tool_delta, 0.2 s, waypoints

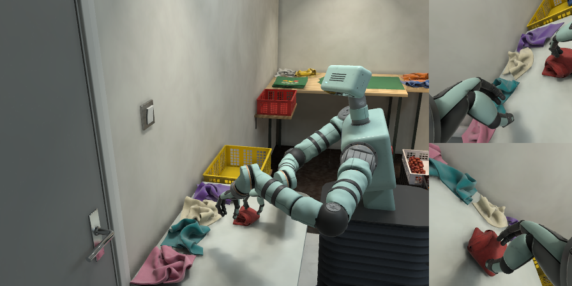R 120 828 1411, -16 98 11, -80 -19 56, 40, tips 13 13 104, 18 65 105, 4 66 105. L 26 747 1244, 0 100 1, 80 0 -60, 29, tips 13 -18 104, 18 -60 105, 3 -60 105. Base. Camera 997, -1 36 93, 100 3 0

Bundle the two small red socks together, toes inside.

R501495514500500500501t500500500m500500500 L500500500500500500501t500501500i500500500m500500500
